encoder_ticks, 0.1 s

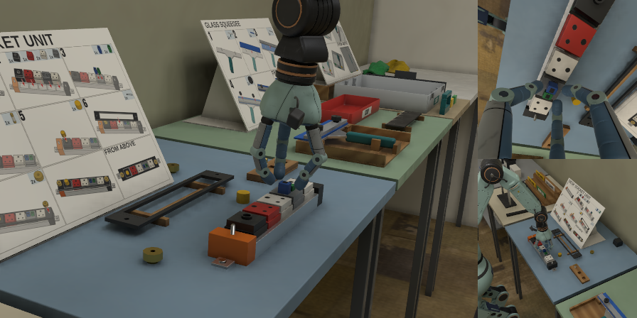R joints 16 13 125 6 27 -17, 368 -110 871, 9 -2 -100, 99 -7 9, 30, tips 0 -34 147, 15 8 147, -15 8 146. Torso joints 220. Base. Camera 28 750 1145, 42 -87 -26, -89 -45 6
2229,2196,3473,2117,2355,1859,30,0,-34,147,15,8,147,-15,8,146,220,0,0,2048

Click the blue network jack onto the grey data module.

2225,2217,3409,2100,2433,1879,30,0,-34,147,15,8,147,-15,8,146,220,0,0,2048
